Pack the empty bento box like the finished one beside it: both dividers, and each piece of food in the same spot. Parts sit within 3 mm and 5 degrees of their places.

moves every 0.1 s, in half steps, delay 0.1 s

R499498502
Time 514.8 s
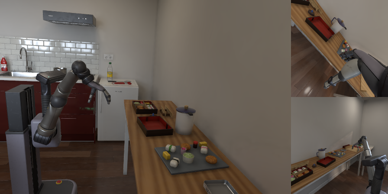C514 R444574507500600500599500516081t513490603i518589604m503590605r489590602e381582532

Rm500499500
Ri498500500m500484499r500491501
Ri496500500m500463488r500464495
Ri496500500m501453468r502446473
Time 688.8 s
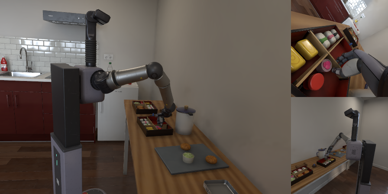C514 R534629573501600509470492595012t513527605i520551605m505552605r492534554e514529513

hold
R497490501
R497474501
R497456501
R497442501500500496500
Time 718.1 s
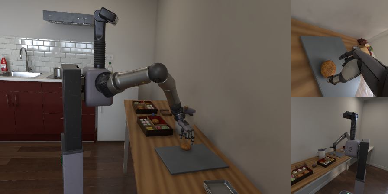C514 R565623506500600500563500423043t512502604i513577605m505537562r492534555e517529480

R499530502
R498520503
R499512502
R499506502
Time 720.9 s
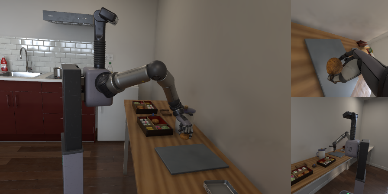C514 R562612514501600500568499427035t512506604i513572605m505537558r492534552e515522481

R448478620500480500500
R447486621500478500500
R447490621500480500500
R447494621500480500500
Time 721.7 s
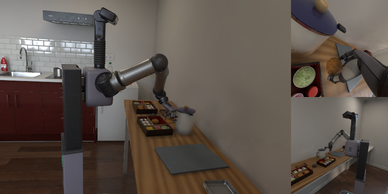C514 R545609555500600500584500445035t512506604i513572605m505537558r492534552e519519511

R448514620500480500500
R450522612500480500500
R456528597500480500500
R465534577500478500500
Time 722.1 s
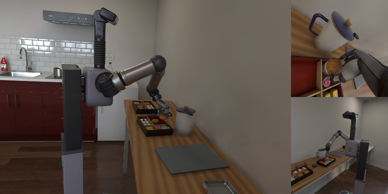C514 R536611575500600499590499456035t512506604i513572605m505537558r492534552e518522527

R476536553503478499500
R485528530502482501500
R492516514
R495506504500496500500
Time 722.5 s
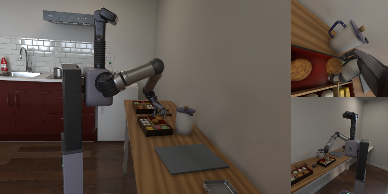C514 R532617584500600500594500467035t512506604i513572605m505537558r492534552e517526534

hold
hold
hold
R499508497
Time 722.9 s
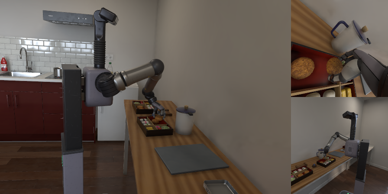C514 R532618584500600500595500467035t512506604i513572605m505537558r492534552e517526534

R499520497
R499530497502500501500
R500534500
R500538500
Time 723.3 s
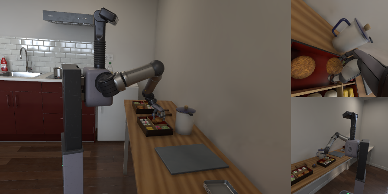C514 R532622584500600500595500467035t512506604i513572605m505537558r492534552e518529535

R497540501
R497534501
R497528501
R498518499
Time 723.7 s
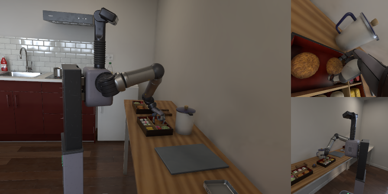C514 R532628584500600500595500467035t512506604i513572605m505537558r492534552e518533537

R498514499
hold
R499504502t500502500i500497500
Rt500501500i500499500
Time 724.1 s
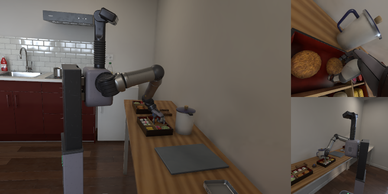C514 R532630584500600500595500467035t512506604i513572605m505537558r492534552e518534537

Rt500499500i500501500
Rt500498500i500502500
Rt500498500i500503500
Rt500498500i500502500
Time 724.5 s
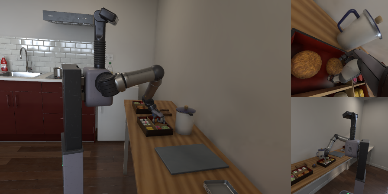C514 R532630584500600500595500467039t512504604i512574605m505537558r492534552e518535537

Rt500499500m500500501r500500501
Rm500500503r500500502
hold
Rr500500502
Rm500500501
Rm500500501r500500501
R498498499
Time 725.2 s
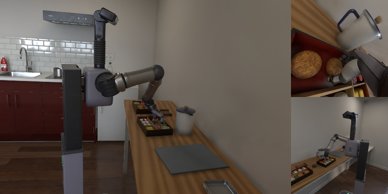C514 R532630584500600500595500467040t512503604i512575605m505537562r492534555e518534537

R498484499
R498468499t500496500i500505500
R497444501t500495500i500506500
R498426499
R500406488
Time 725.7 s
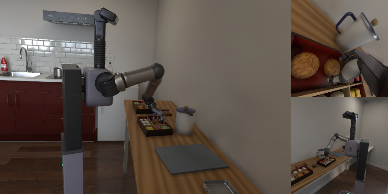C514 R532625584500600501595500467046t512500604i512580605m505537562r492534555e518529535

R504396472
R508398445
R513412417
R515434393e496452382
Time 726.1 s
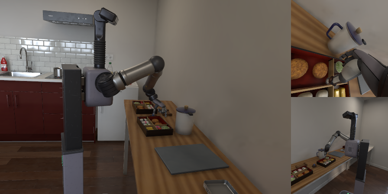C514 R533608578500600501595500468048t512498604i512580605m505537562r492534555e516517523

R517456381498500499500e495468372
R519472375e489480370
R521484371
R520490373
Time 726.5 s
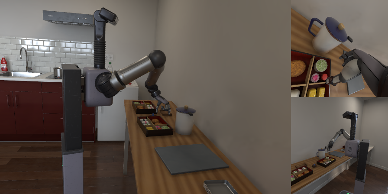C514 R537600558500600500595500468048t512498604i512580605m505537562r492534555e515513500

R519494375
R516496387
R514498402
R510500425
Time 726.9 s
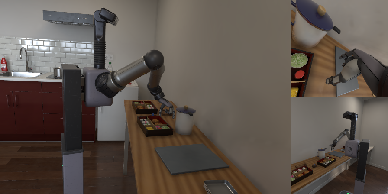C514 R540599536500600501595500468048t512498604i512580605m505537562r492534555e509514479

R508500445
R504500468
hold
R499500497500500500500
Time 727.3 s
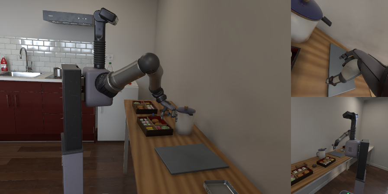C514 R542599527500600500595500468048t512498604i512580605m505537562r492534555e505517471

hold
hold
hold
hold
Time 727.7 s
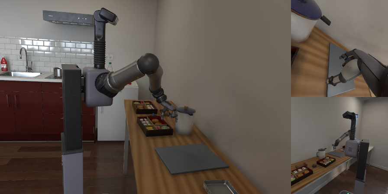C514 R542599527500600501595500468048t512498604i512580605m505537562r492534555e505517470

hold
hold
hold
hold
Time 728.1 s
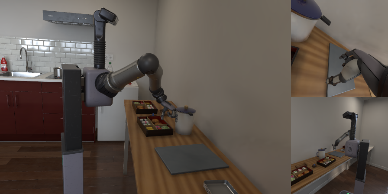C514 R542599527500600501595500468048t512498604i512580605m505537562r492534555e505517471

hold
hold
hold
hold
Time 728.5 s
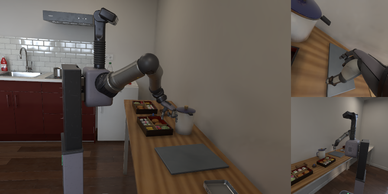C514 R542599527500600501595500468048t512498604i512580605m505537562r492534555e505517471

done
